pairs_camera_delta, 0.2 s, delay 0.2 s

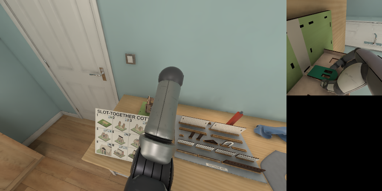R 98 126 786, 19 20 96, -96 -16 22, 15, tips 13 20 104, 12 57 105, 6 38 53, -8 36 47. Base. Head -75 40. Camera 676, 0 -76 -64

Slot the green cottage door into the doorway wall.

position x=+1 y=+3 z=+3 rotation rx=-0.5 ry=-0.1 rz=+0.1 grip=-14 thumb thumb_x=+2 thumb_y=+16 thumb_z=-4 index index_x=+3 index_y=-16 index_z=-4 middle middle_x=+0 middle_y=+0 middle_z=+0 ring ring_x=+0 ring_y=+0 ring_z=+0 | base forward=+0 left=+0 turn_left=+0.0 | head pan=+0.1 tilt=+0.0
